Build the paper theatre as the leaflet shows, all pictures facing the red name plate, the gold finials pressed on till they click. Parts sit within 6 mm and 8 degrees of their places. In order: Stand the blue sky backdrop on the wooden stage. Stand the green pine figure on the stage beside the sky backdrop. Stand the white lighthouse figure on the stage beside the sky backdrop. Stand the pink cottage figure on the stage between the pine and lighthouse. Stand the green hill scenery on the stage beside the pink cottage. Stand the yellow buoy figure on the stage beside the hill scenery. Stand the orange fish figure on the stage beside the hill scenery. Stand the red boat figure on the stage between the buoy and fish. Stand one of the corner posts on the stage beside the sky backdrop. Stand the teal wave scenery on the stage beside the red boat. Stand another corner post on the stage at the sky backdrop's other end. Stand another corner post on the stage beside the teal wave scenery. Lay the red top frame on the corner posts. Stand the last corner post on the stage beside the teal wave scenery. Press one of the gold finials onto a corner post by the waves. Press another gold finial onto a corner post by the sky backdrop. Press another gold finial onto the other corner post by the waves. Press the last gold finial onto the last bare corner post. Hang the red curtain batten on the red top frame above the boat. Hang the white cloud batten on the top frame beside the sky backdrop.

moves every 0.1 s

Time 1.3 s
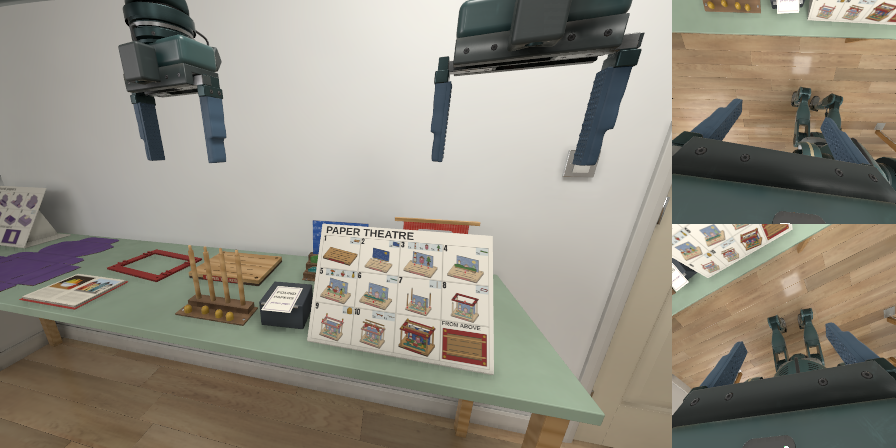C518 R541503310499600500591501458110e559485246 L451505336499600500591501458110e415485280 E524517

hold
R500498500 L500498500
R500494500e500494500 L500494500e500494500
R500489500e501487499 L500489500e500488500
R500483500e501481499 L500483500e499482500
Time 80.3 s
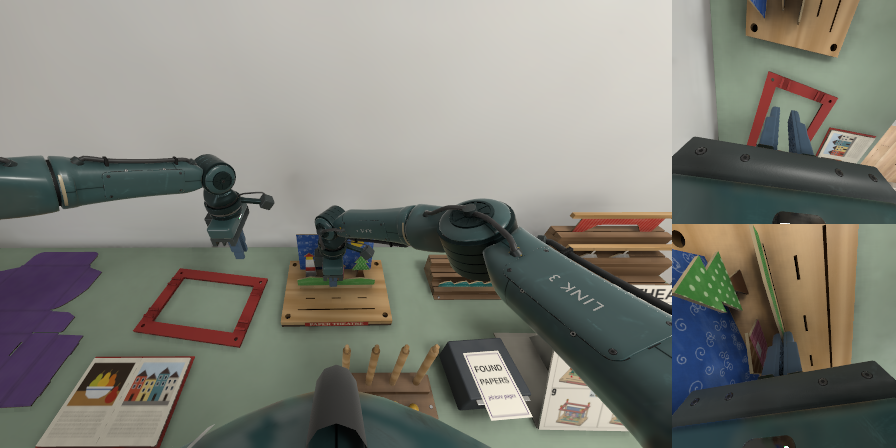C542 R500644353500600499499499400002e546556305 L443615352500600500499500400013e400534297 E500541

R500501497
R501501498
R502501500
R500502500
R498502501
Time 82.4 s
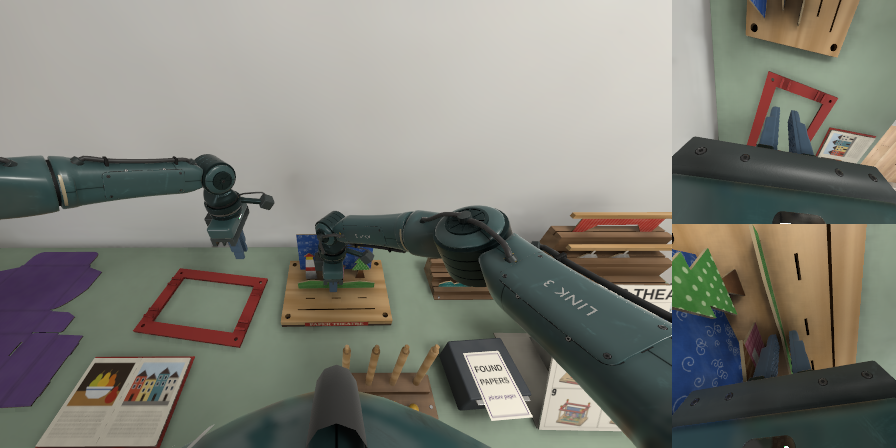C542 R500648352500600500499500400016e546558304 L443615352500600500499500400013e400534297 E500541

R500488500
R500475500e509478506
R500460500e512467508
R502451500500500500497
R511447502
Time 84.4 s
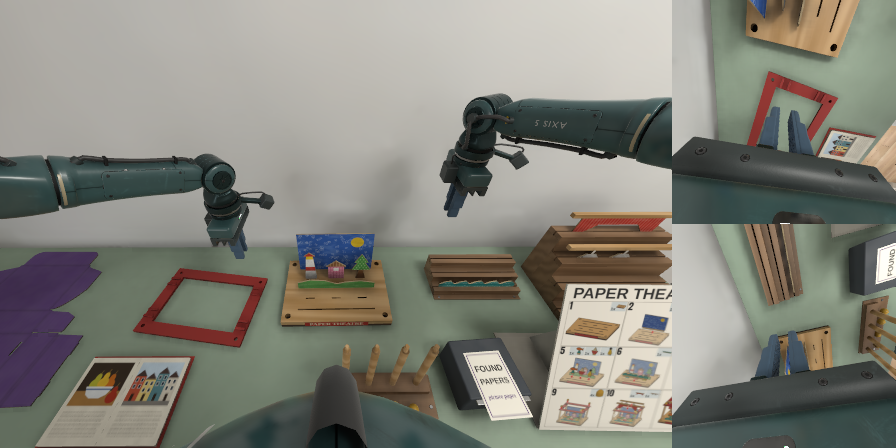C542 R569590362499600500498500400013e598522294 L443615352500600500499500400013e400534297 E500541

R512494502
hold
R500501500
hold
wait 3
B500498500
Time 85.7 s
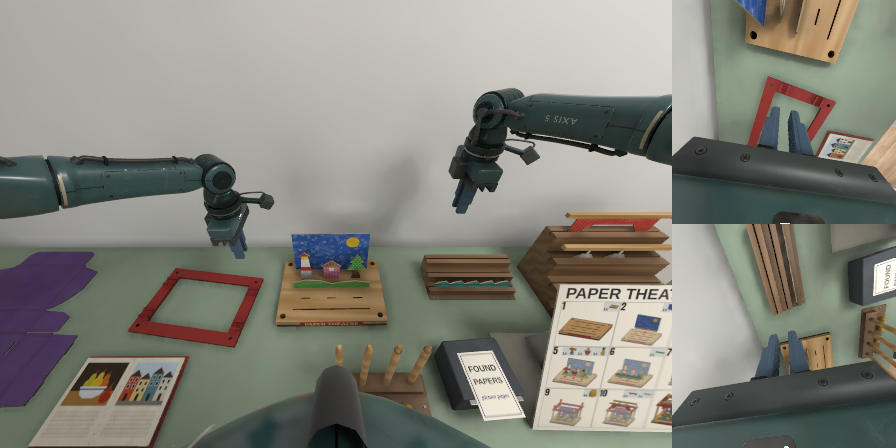C542 R572588362500600500497500400013e599522293 L443615352500600500499500400013e400534297 E500541

B500484500
B500481501
B500479501
B500477500
B500475500
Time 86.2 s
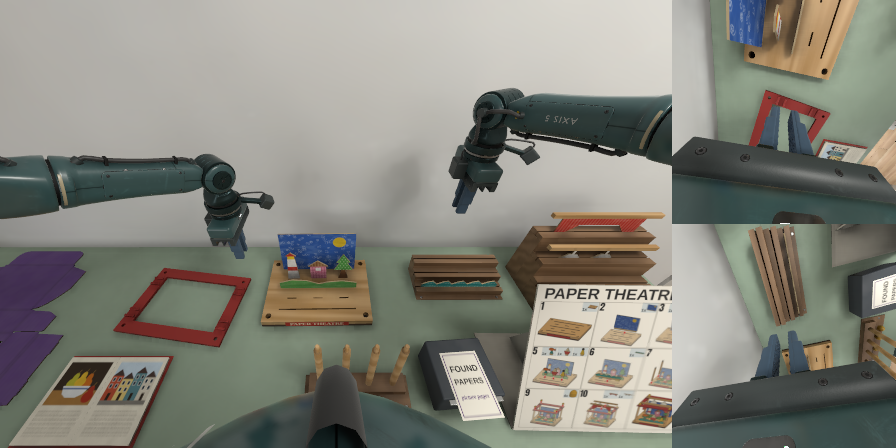C542 R572588362500600500497500400013e599522293 L443615352500600500499500400013e400534297 E500541

B500473500
B500471500
B500469500
B500468501
B500466501
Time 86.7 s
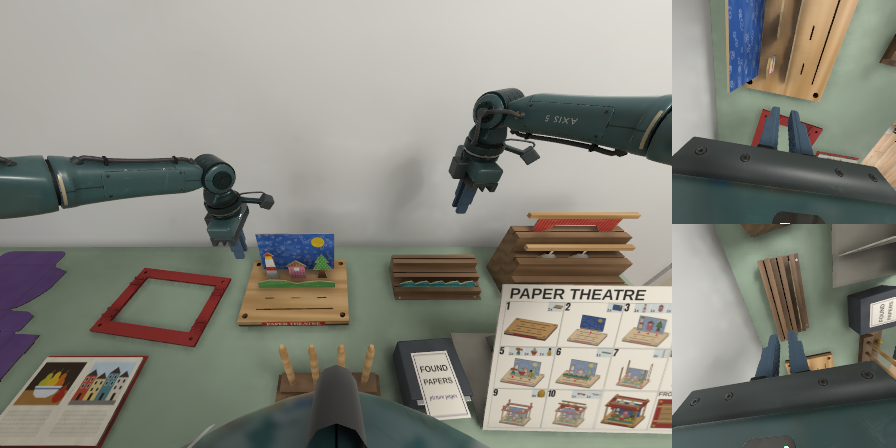C542 R572588362500600500497500400013e599522293 L443615352500600500499500400013e400534297 E500541

B500465500
B500464500
B500463500
B500461501
B500460501
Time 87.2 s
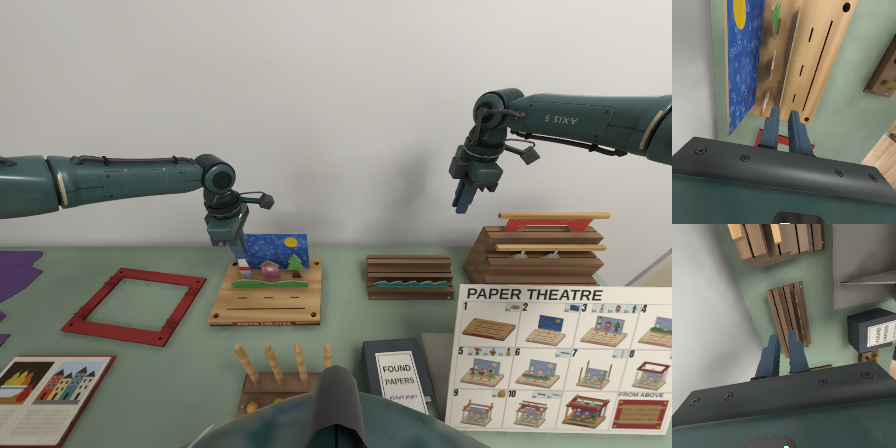C542 R572588362500600500497500400013e599522293 L443615352500600500499500400013e400534297 E500541

B500459501
B500459500
B500458500
B500458500
B500458501
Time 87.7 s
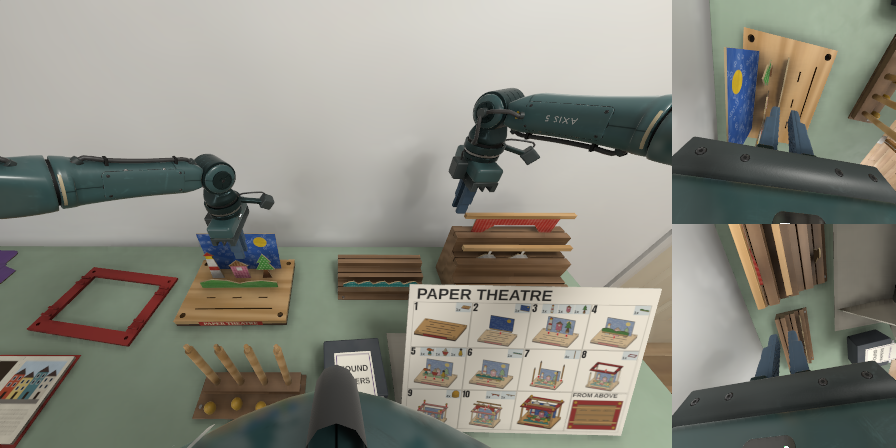C542 R572588362500600500497500400013e599522293 L443615352500600500499500400013e400534297 E500541

B500458501
B500458500
B500458500
B500458500
B500459501
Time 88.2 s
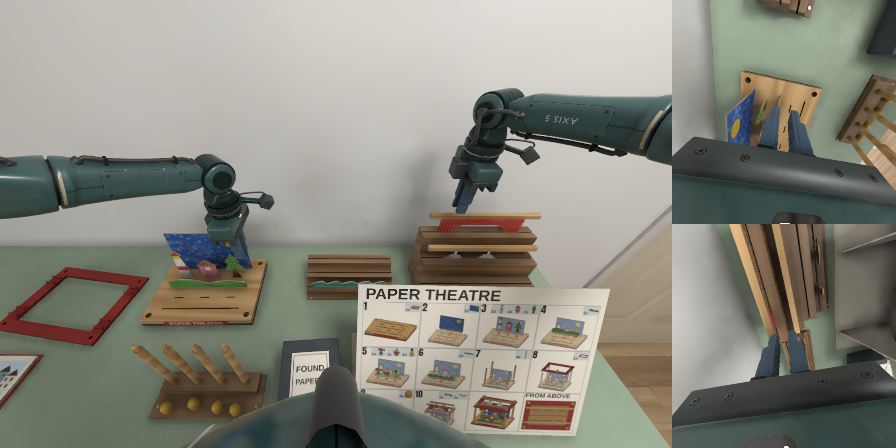C542 R572588362500600500497500400013e599522293 L443615352500600500499500400013e400534297 E500541

B500460501
B500460501
B500461500
B500462500
B500463500
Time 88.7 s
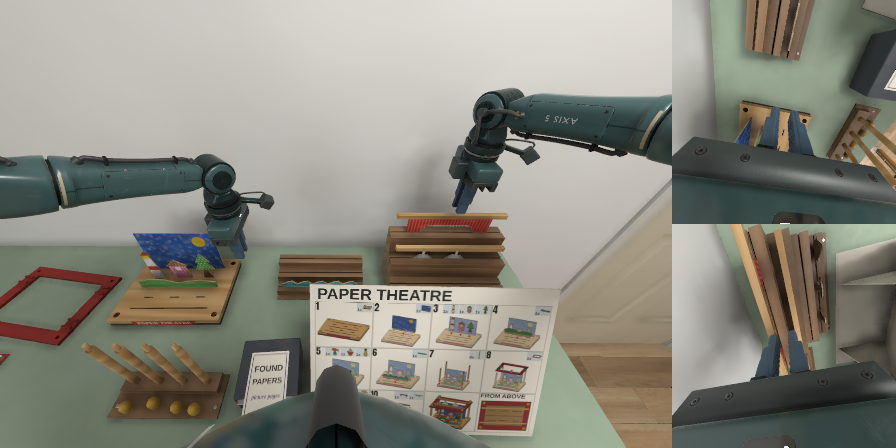C542 R572588362500600500497500400013e599522293 L443615352500600500499500400013e400534297 E500541

B500464501
B500466500
B500468500
B500469500
B500471501
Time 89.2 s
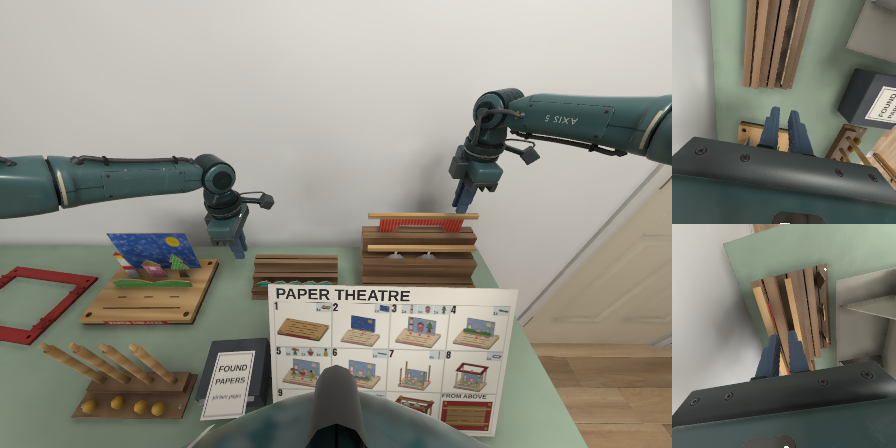C542 R572588362500600500497500400013e599522293 L443615352500600500499500400013e400534297 E500541

B500473501
B500475500
B500476500
B500478500
B500481500
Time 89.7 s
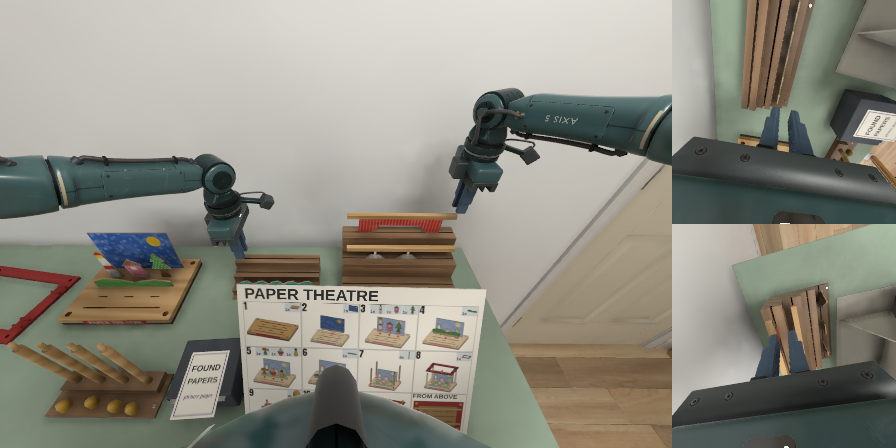C542 R572588362500600500497500400013e599522293 L443615352500600500499500400013e400534297 E500541

B500483500
B500486500
B500488500
B500490500
B500492500
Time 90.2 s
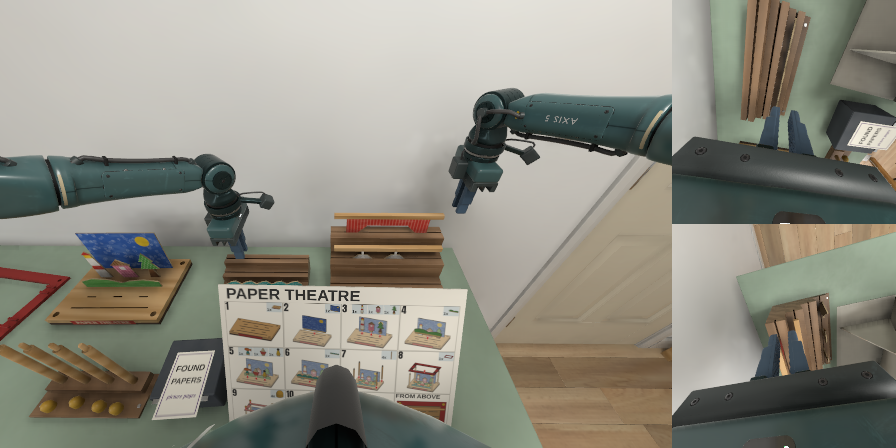C542 R572588362500600500497500400013e599522293 L443615352500600500499500400013e400534297 E500541

B500495500
hold
hold
L501500500
L512498497
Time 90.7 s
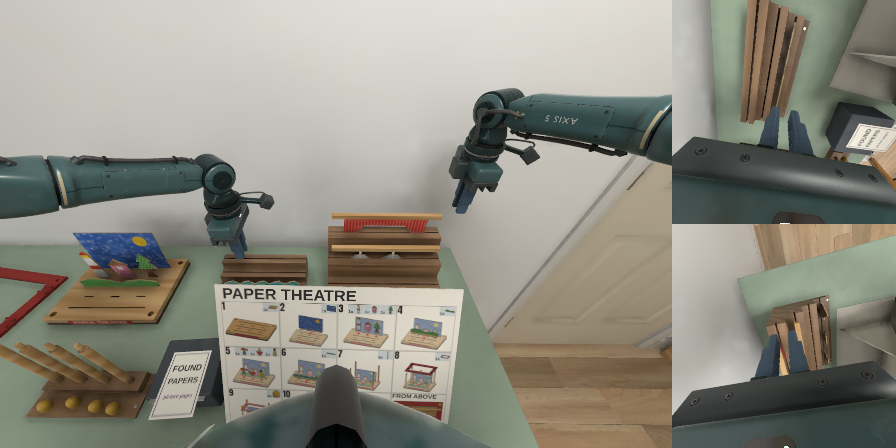C542 R572588362500600500497500400013e599522293 L443615352500600500499500400013e400534297 E500541

L525496494
L538493490
L547492488e522492512
L552491487
L554491486
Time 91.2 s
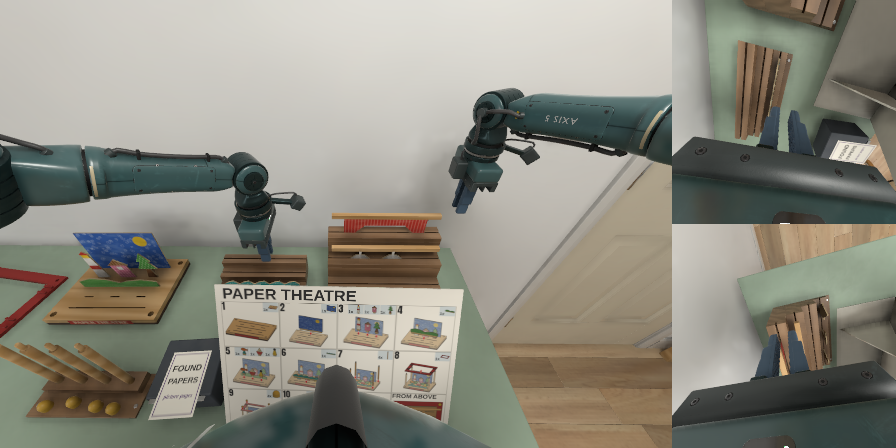C542 R572588362500600500497500400013e599522293 L463611347500600500499500400013e409531302 E500541

L555491486
L555491486e534496512
L555491486e538494511
L555490486e539494509
L554490486e542497508
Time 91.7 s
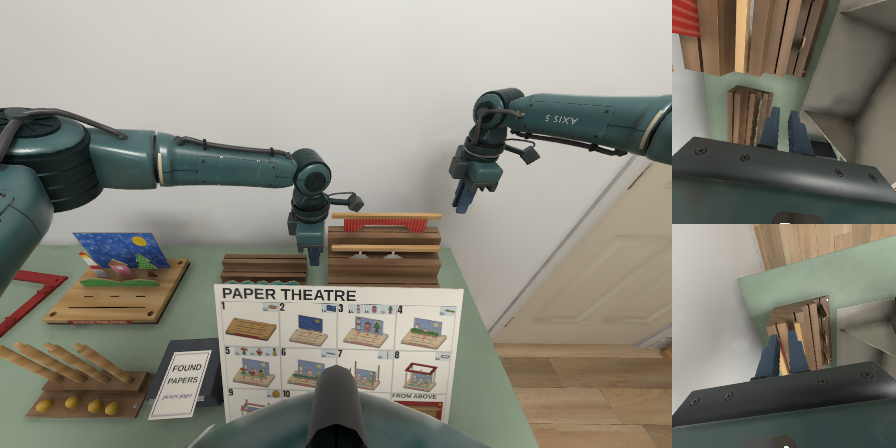C542 R572588362500600500497500400013e599522293 L491606339500600500499500400013e428529308 E500541

L553492487e540499505
L547503488e540505504
L538516490e532512502
L521531495e520518501
L507541499e511524501
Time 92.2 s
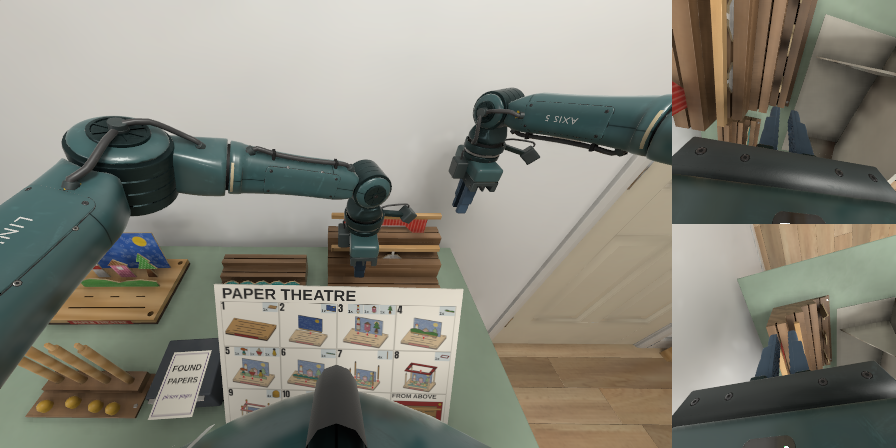C542 R572588362500600500497500400013e599522293 L512611334500600499499499400013e446533309 E500541

L500537500e505520501
L499526500e504513500
L500514500e502508500
hold
hold
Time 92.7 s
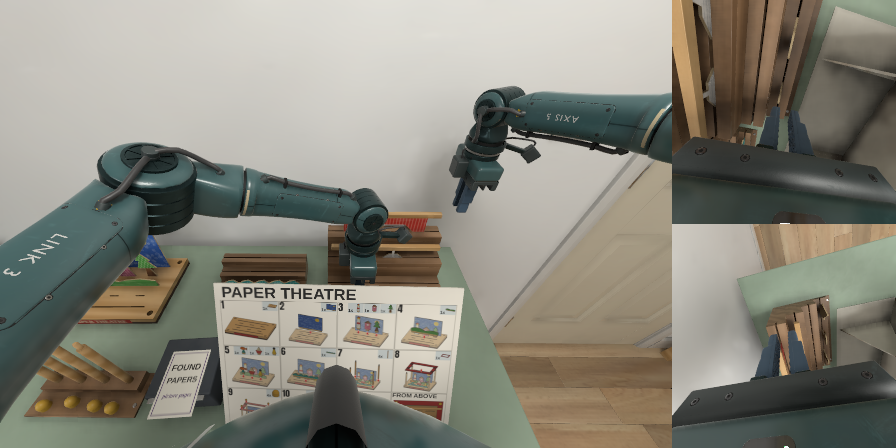C542 R572587362500600500497500400013e599522293 L512622334500600500499500400013e448539309 E500541

hold
L500511502
L500523504
L500529504499500500500
L499527504
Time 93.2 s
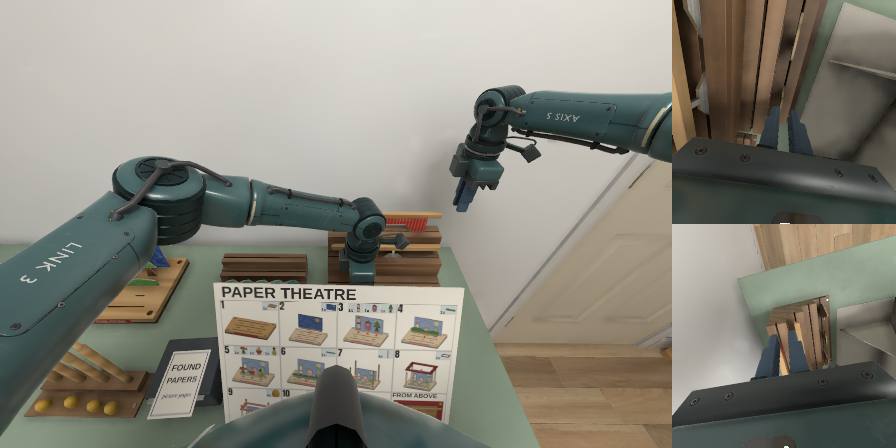C542 R572587362500600500497500400013e599521293 L512629335500600499499499400013e450544309 E500541

L500524502
L500520500
L500517500
L500515500
L500510500e504502499
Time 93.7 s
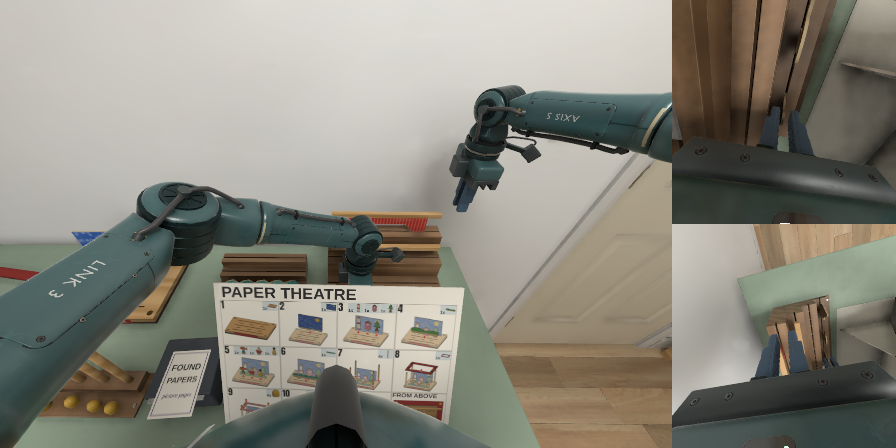C542 R572587362500600500497500400013e599521293 L512640335500600499500499400013e452551308 E500541

Le502499500
hold
L500500500
hold
L500500500500500499487
hold
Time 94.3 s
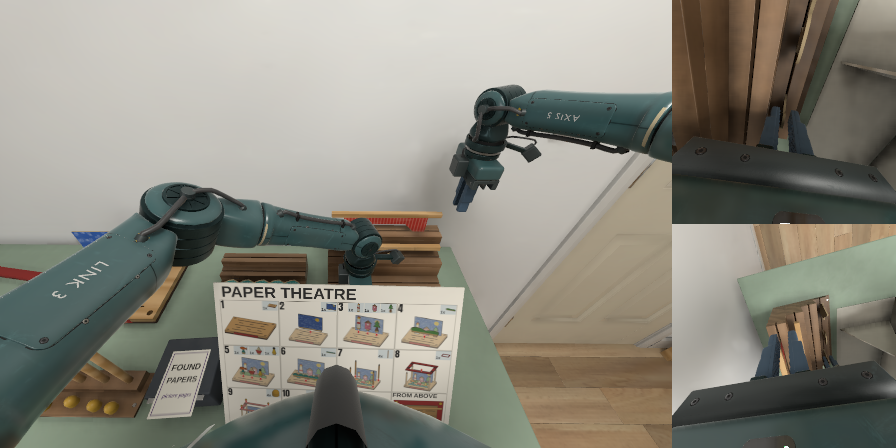C542 R572587362500600500497500400013e599521293 L512641335500600499499499400013e452551308 E500541

L500500500500500500500
hold
hold
hold
L500488500
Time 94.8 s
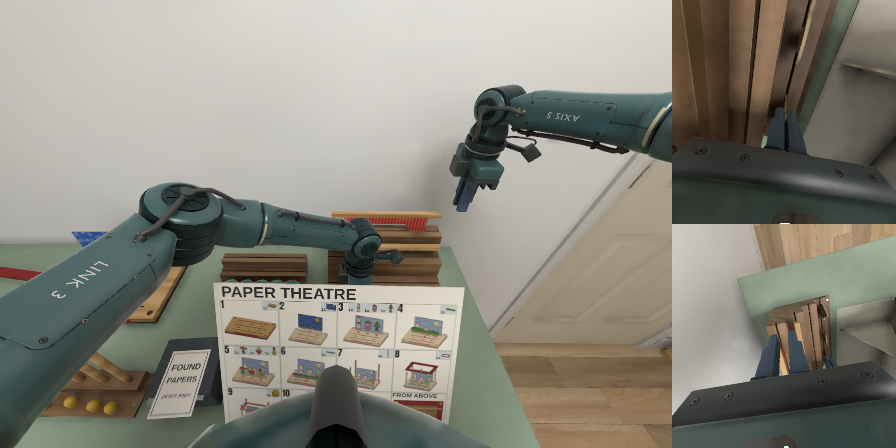C542 R572587362500600500497500400013e599521293 L512641335500600499499499400002e452551308 E500541

L498475500
L488464501
L474462502e471471504
L461465503e460470502
Re500500500 L453472503e454475498
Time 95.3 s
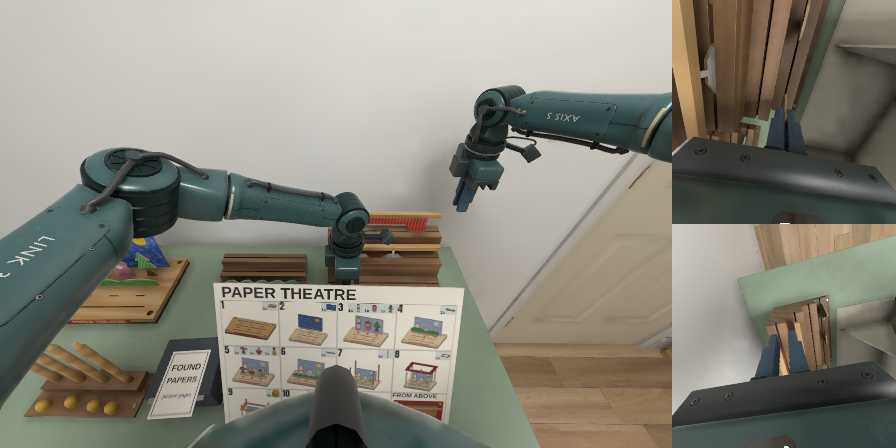C542 R572587362500600500497500400013e599521293 L503624336501600500499500400002e440539310 E500541

L448480503e452483494
L445485504e451486490
L443492504e452491487
L443497503e455496485
L443500503e458497483
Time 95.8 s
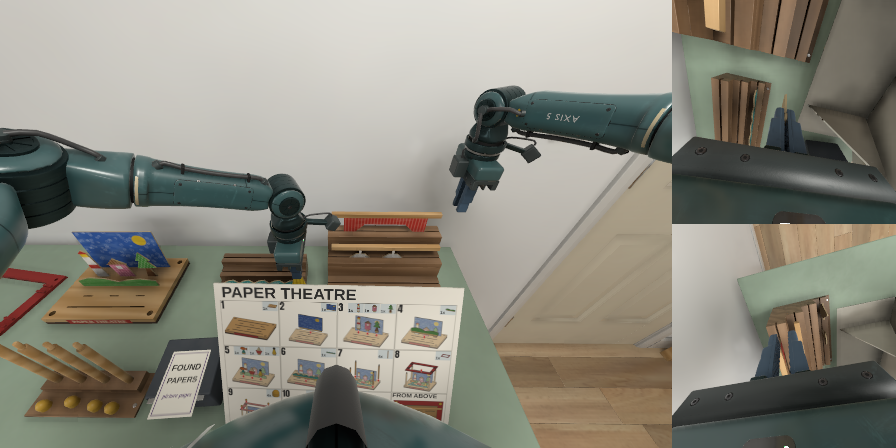C542 R572587362500600500497500400013e599522293 L475617338501600499499499400002e415533305 E500541

L443501503e459497480
L443500504500499500500e462499479
L443500504e464499477
L443501504e468499477
L443501504e471501477
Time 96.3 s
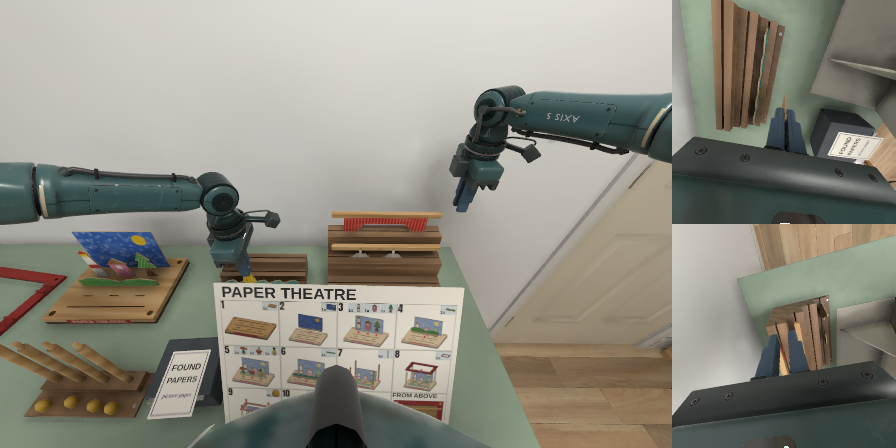C542 R572587362500600500497500400013e599522293 L445618340501600499500499400002e395532294 E500541

L443500504e473500476
L443500504
L443500504
L443500503
L443500504
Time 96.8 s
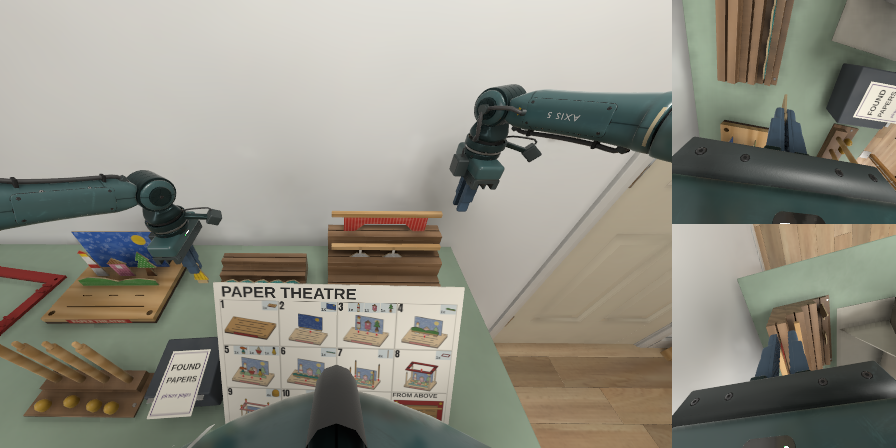C542 R572587362500600500497500400013e599521293 L415617342501600499500499400002e383533282 E500541

L443501504e488503485
L444503504e491501487
L444506503e494503492
L445512503
L447518503
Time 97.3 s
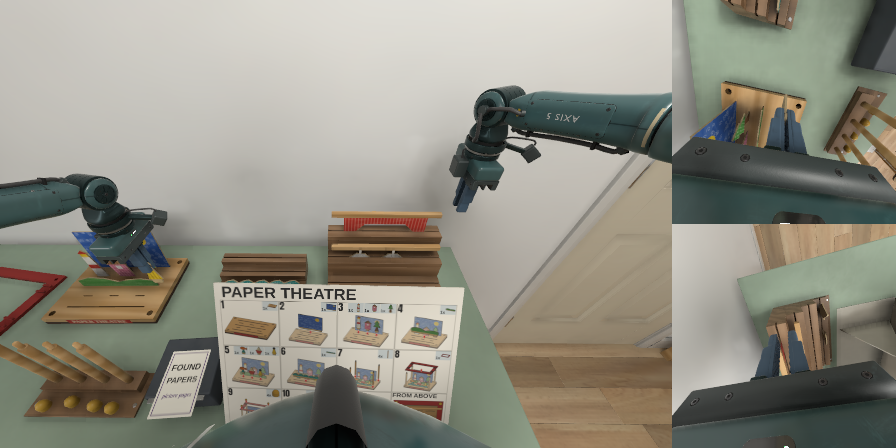C542 R572587362500600500497500400013e599522293 L386620344501600499500499400002e378536276 E500541

L452522504
L458523504
L471522502
L484519501
L494511501
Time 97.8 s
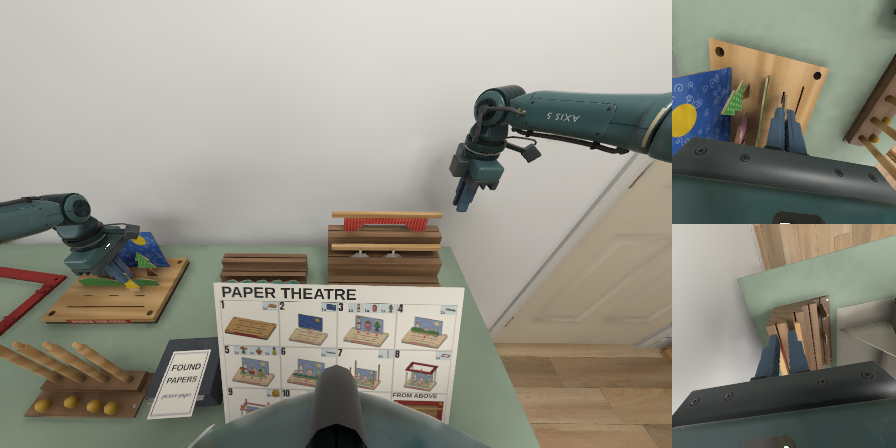C542 R572587362500600500497500400013e599521293 L368631345501600499500499400002e381544279 E500541

hold
hold
L501500500
hold
hold
L500504500500499500500
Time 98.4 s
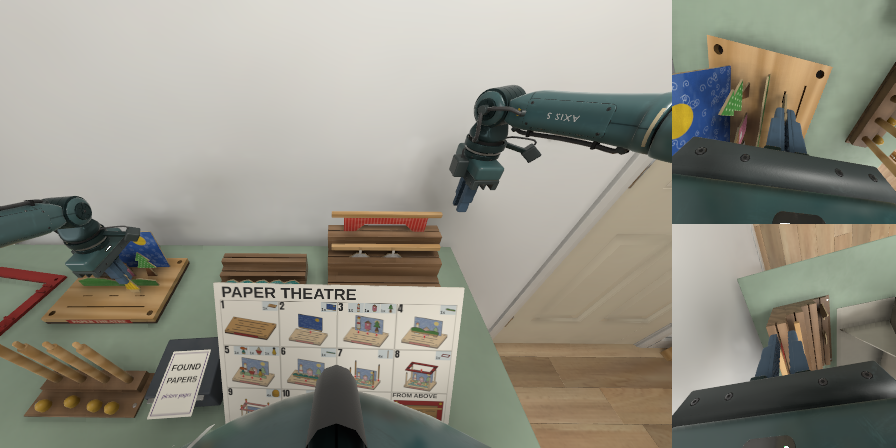C542 R572587362500600500497500400013e599522293 L367632345500600499500499400002e381545280 E500541

L500508501
L500509501
L500508500
L500505500
L500504500
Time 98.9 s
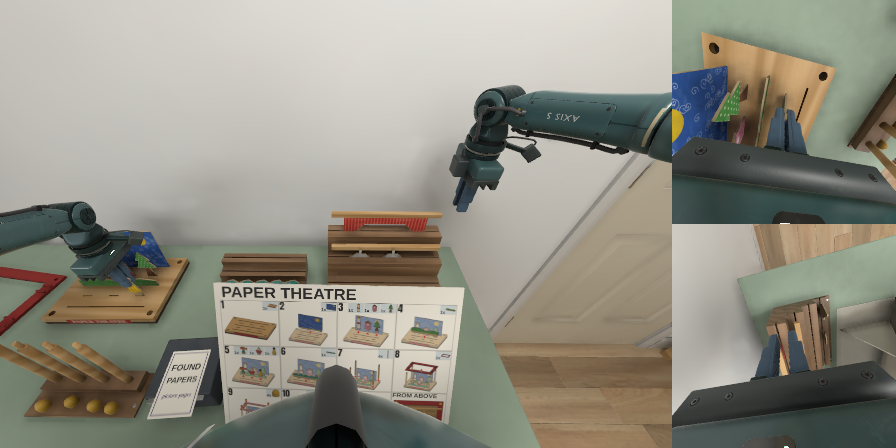C542 R572587362500600500497500400013e599522293 L367636345500600499501499400002e383547281 E500541

hold
L500501500
L500500499
L500500497
L500500497
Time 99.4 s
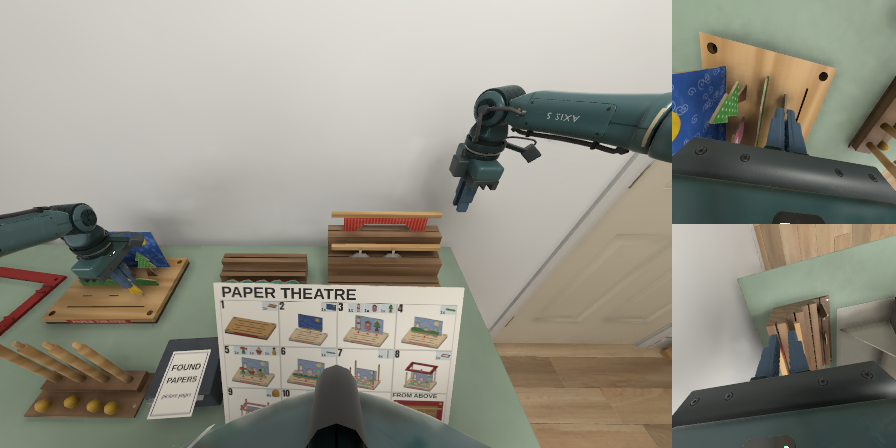C542 R572587362500600500497500400013e599522293 L367636345500600500501500400002e382547280 E500541

hold
L500501501
L500501503
L500501503
hold
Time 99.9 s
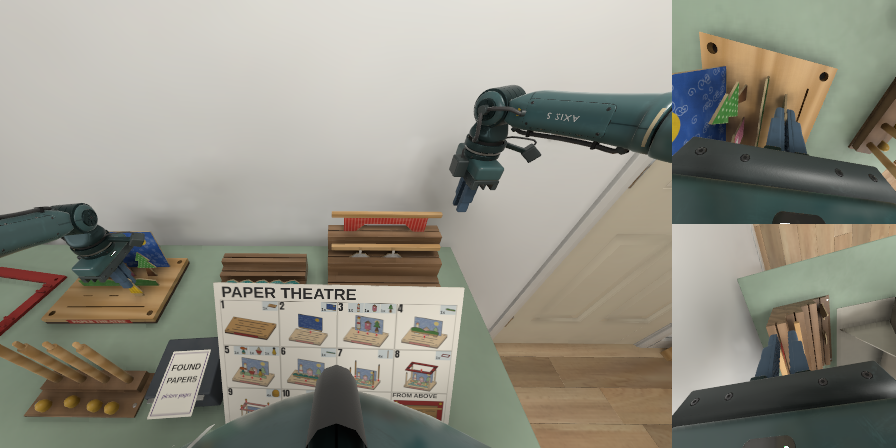C542 R572587362500600500497500400013e599522293 L367637345500600499501499400002e383548281 E500541

L500500499
L501500497
L501501497
L502502499
L499502500
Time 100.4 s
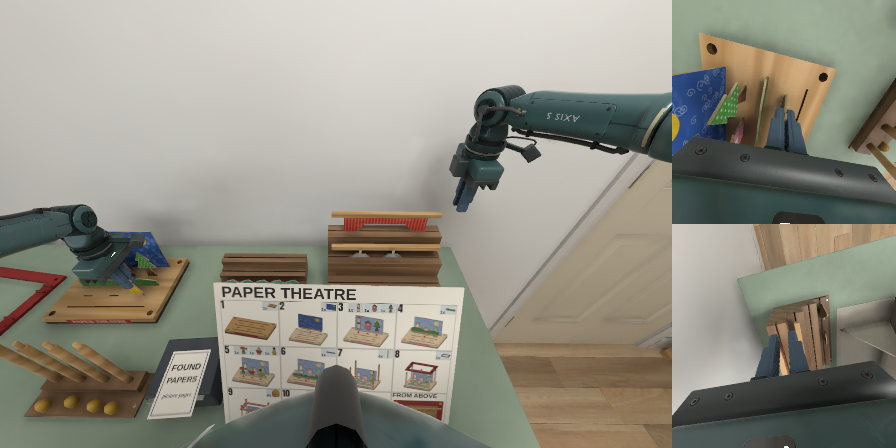C542 R572587362500600500497500400013e599522293 L367637345500600500501500400002e382548280 E500541

L497503501
L498504500e503500504
L501502500
hold
hold
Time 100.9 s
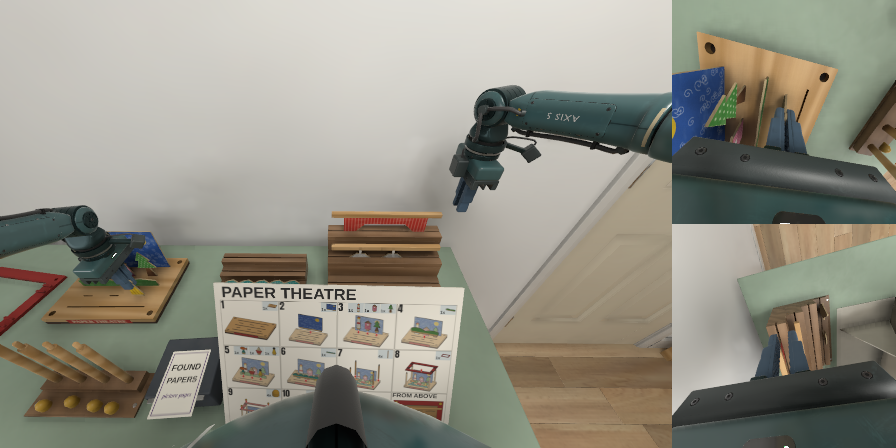C542 R572587362500600500497500400013e599522293 L367638345500600500501500400002e383548281 E500541

hold
L500503500
L500505500
L500506500
L500504500
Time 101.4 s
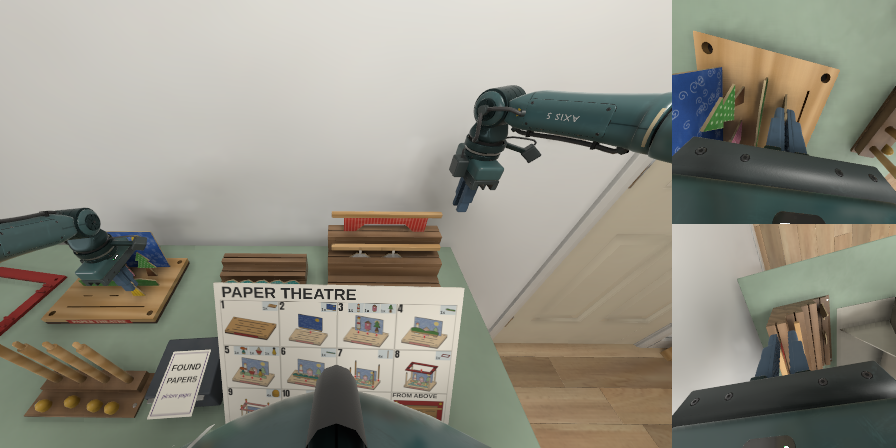C542 R572587362500600500497500400013e599522293 L367640345500600499501499400002e384549282 E500541

L500503500
L500501500500500500514
hold
hold
hold
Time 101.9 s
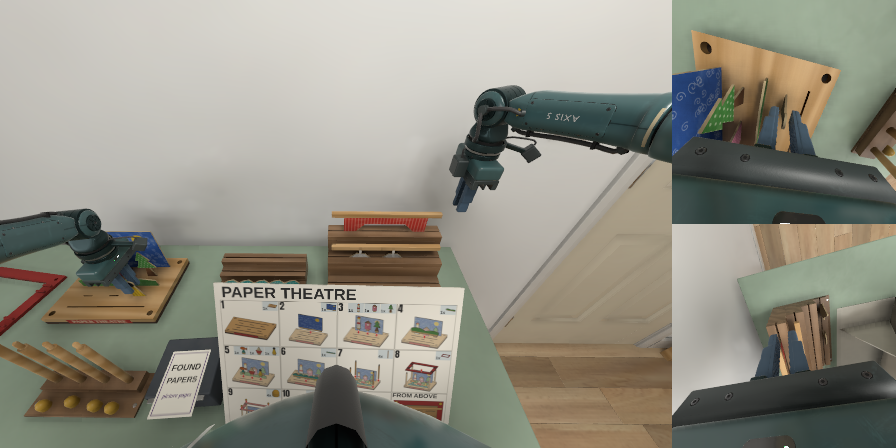C542 R572587362500600500497500400013e599522293 L367640345500600499501499400016e384549282 E500541

L500498500
L500487500
L501475500
L509463500
L521459499500500500497
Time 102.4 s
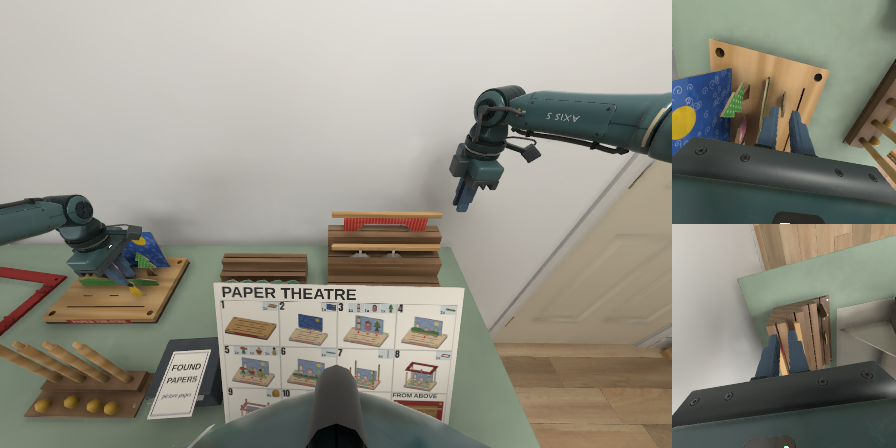C542 R572587362500600500497500400013e599522293 L370629345500600500501500400015e381544279 E500541

L536466498e491476490
L548477496e497481495
L555484496e500486500
L557487496e503490504
L558490497
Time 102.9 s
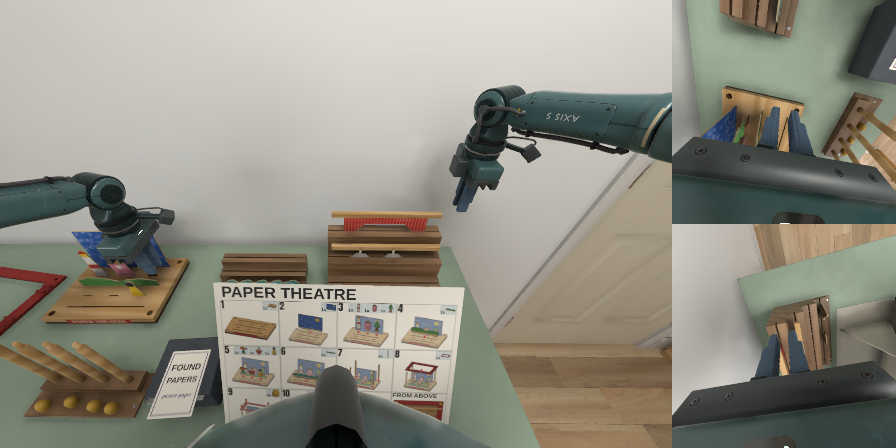C542 R572587362500600500497500400013e599521293 L396618343500600500501500400013e379534277 E500541

L558492496
L557492497
L557493496e514492517
L558493496e518493521
L558493497e521492522
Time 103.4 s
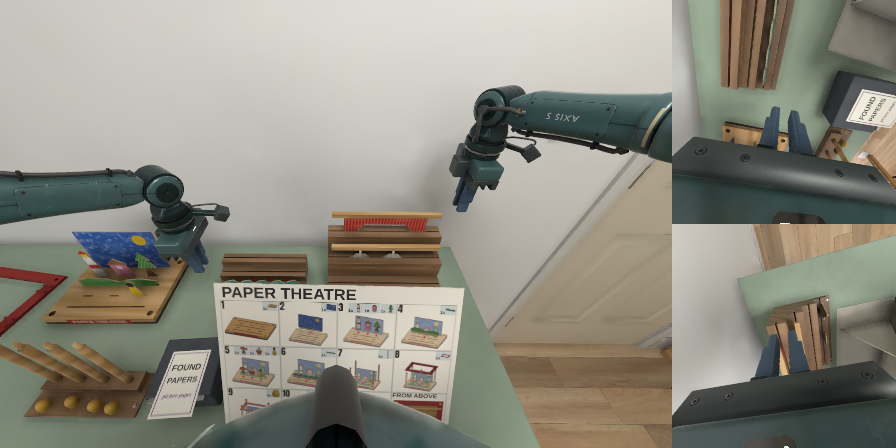C542 R572587362500600500497500400013e599522293 L426614341500600499501499400013e385531284 E500541

L558493497
L557493496500501500500
L558493496
L557493496e531495523
L558493497e535495523
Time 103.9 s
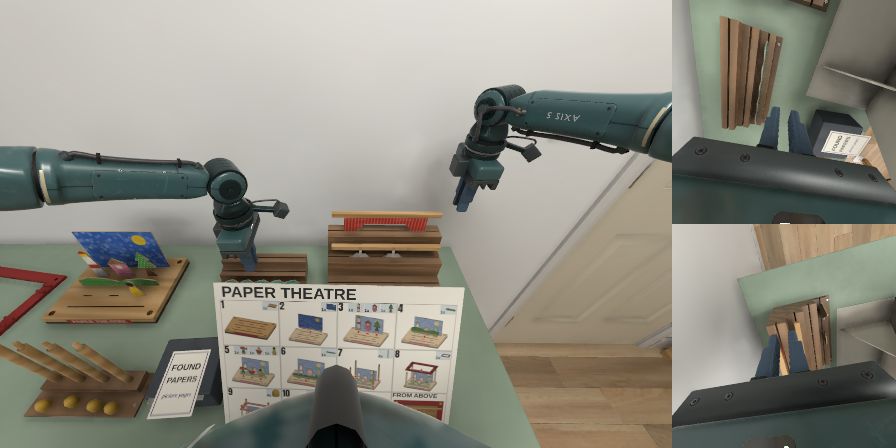C542 R572587362500600500497500400013e599522293 L456611339500600499500499400013e399529296 E500541

L557493497e537494521
L557493496e540496520
L557492496e542497518
L558493496e544499516
L558493496e545499513
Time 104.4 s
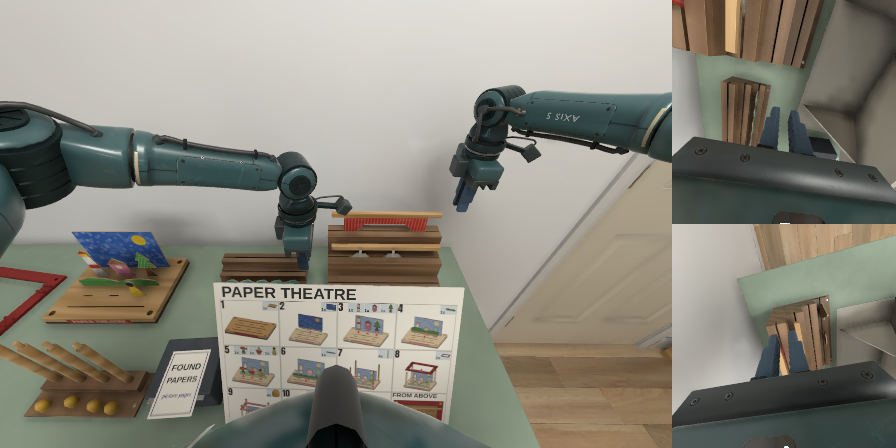C542 R572587362500600500497500400013e599522293 L486607337500600499500499400013e421527306 E500541

L558492497
L557493496
L557493496
L557493496e550503501
L557494497e552502497
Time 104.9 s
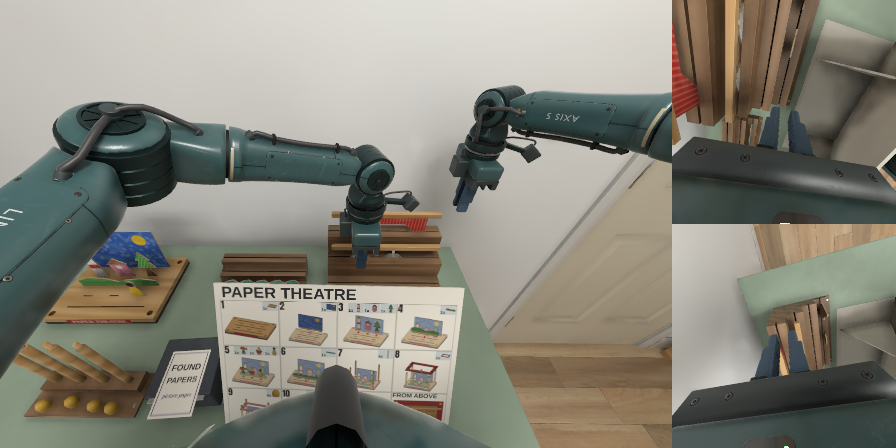C542 R572587362500600500497500400013e599521293 L516603335500600499500499400013e446528309 E500541

L556497497e554506494
L549510497e549515492
L539525497e540524491
L522539499e526527493
L508545500e514526495
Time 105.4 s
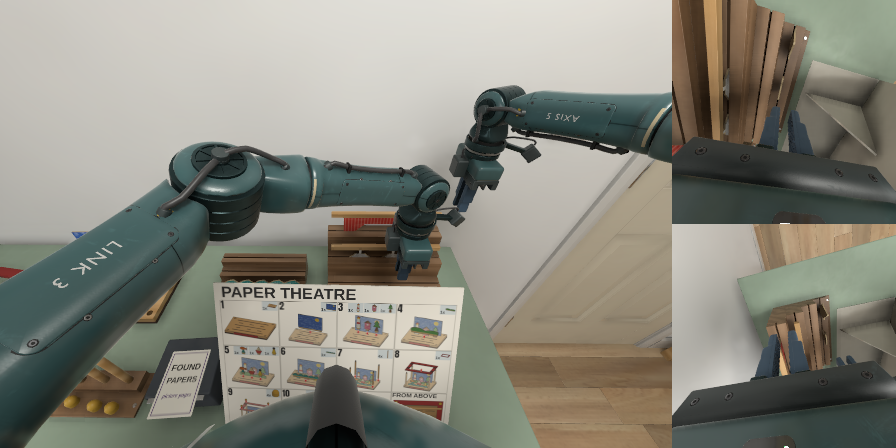C542 R572587362500600500497500400013e599521293 L535614334500600499500499400013e469537305 E500541

L500539501
L499528501
L499514501
L500505500500501500500
hold
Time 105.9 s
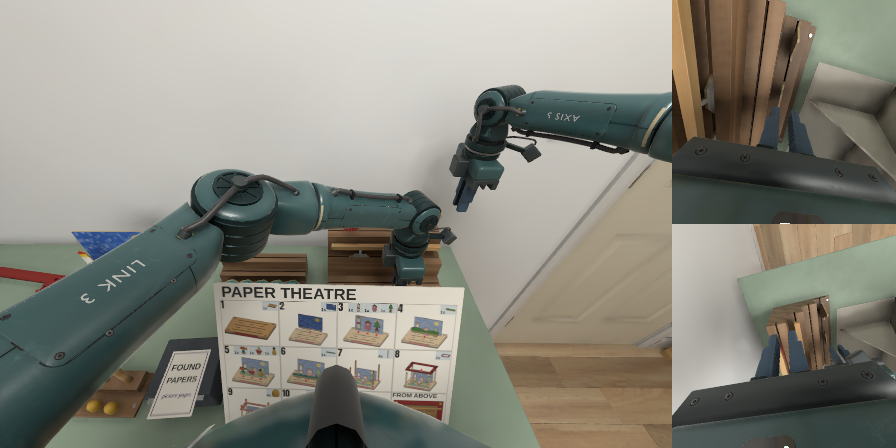C542 R572587362500600500497500400013e599521293 L535624334500600499500499400013e472544304 E500541

hold
L500512502
L500523504
L500529504
L500527504
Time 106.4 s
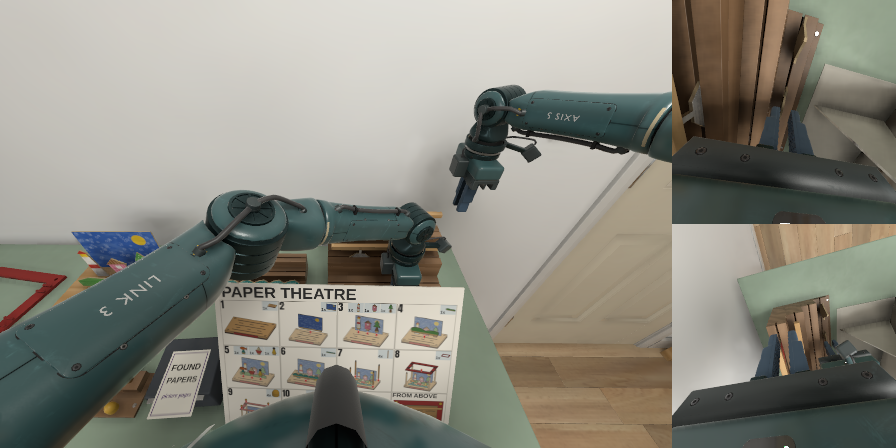C542 R572587362500600500497500400013e599521293 L535633335500600499500499400013e474550302 E500541

L500523502
L500520501
L500517500
L500515500
L500509501
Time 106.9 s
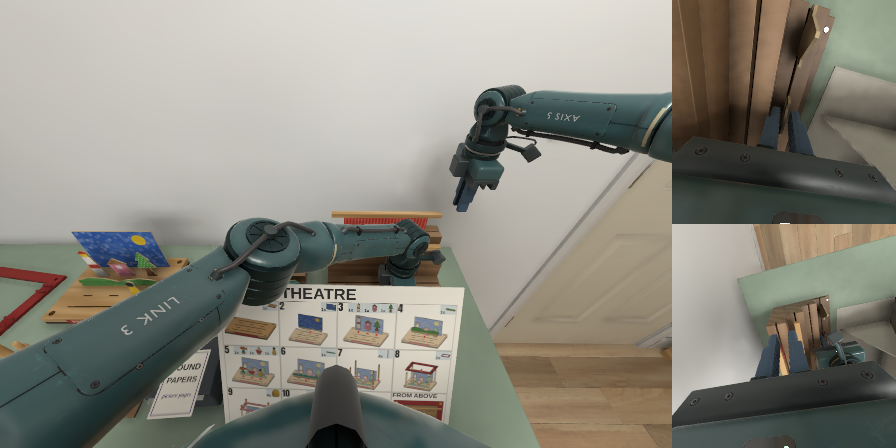C542 R572587362500600500497500400013e599521293 L535642336500600499499499400013e477558298 E500541

L500504500
hold
L500500500500500500487
hold
hold
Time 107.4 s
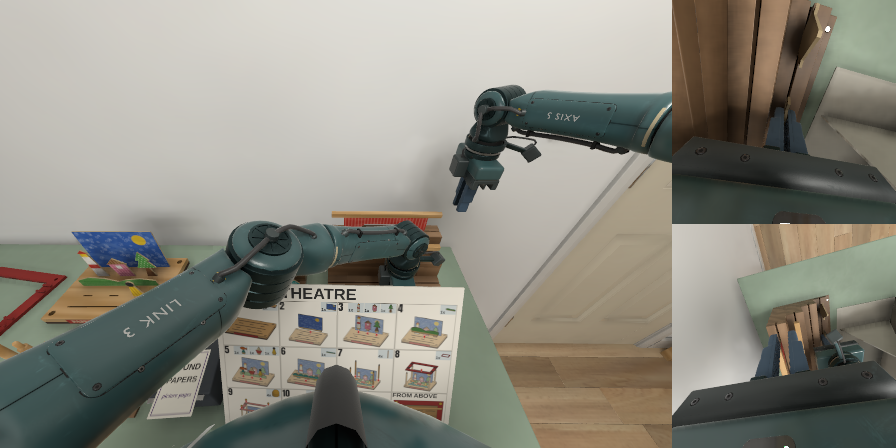C542 R572587362500600500497500400013e599521293 L535643335500600499499499400003e478558298 E500541

hold
hold
hold
L500488501
L498474501
L492461503
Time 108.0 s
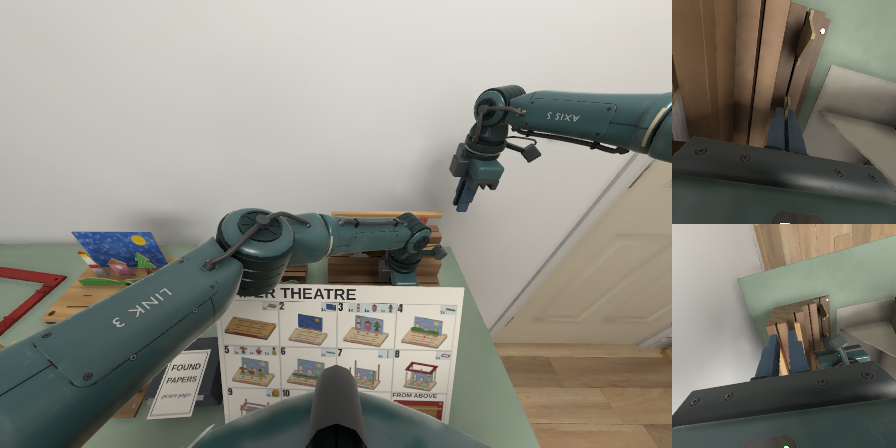C542 R572587362500600500497500400013e599521293 L534636336500600499500499400002e476555300 E500541

R499501499 L483455503
R495507492 L470458505
R491515483 L459465507499499500500
R488526476 L451476508499499500500
R486535473 L446485509e447483507
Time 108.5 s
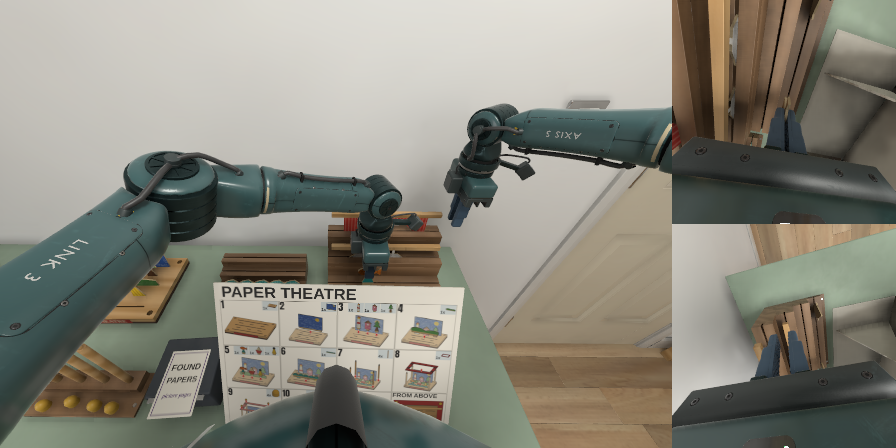C542 R568595355500600500497500400013e602523291 L516618339500600499500499400002e454541309 E500541

R485541471 L444492510e450487503
R484542471 L444493510e453488500
R485541471 L447494509
R487536474 L452494508500499501500
R490528480 L462496506
